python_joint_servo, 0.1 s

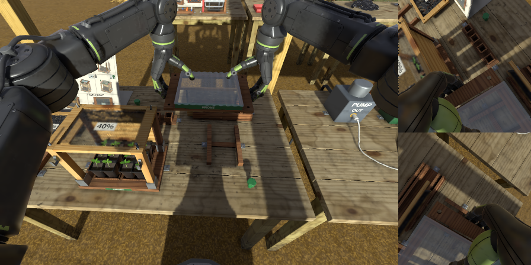R joints 103 20 -98 54 107 -90 128, 618 -106 274, 5 68 -73, -4 -73 -68, 78, tips 15 0 124, 21 93 125, 4 93 126, -13 94 121, -28 95 107. L joints 99 14 -88 51 92 -99 130, 616 88 271, 4 -57 -82, 3 -82 57, 78, tips 15 0 124, 21 -94 125, 4 -93 126, -12 -94 122, -28 -95 107. Torso joints 460. Base. Head 2 48. Camera 105 3 607, 67 3 -74, 4 -100 0
right.servo_j([1.801, 0.343, -1.718, 0.942, 1.861, -1.567, 2.227])
right.gripper.move(0.078)
right.move_thumb(0.015, 0.000, 0.124)
right.move_index(0.021, 0.093, 0.125)
right.move_middle(0.004, 0.093, 0.126)
right.move_ring(-0.013, 0.094, 0.121)
right.move_little(-0.028, 0.095, 0.107)
left.servo_j([1.727, 0.240, -1.533, 0.889, 1.600, -1.726, 2.268])
left.gripper.move(0.078)
left.move_thumb(0.015, 0.000, 0.124)
left.move_index(0.021, -0.094, 0.125)
left.move_middle(0.004, -0.093, 0.126)
left.move_ring(-0.012, -0.094, 0.122)
left.move_little(-0.028, -0.095, 0.107)
torso.move(0.460)
base.move(0.000, 0.000, 0.000)
head.move(0.041, 0.833)

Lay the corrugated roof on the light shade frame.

right.servo_j([1.825, 0.271, -1.694, 0.910, 1.865, -1.592, 2.275])
right.move_thumb(0.015, 0.001, 0.124)
right.move_middle(0.004, 0.093, 0.125)
right.move_ring(-0.012, 0.093, 0.121)
left.servo_j([1.753, 0.317, -1.514, 0.933, 1.602, -1.766, 2.245])
left.move_index(0.021, -0.093, 0.126)
left.move_middle(0.004, -0.094, 0.125)
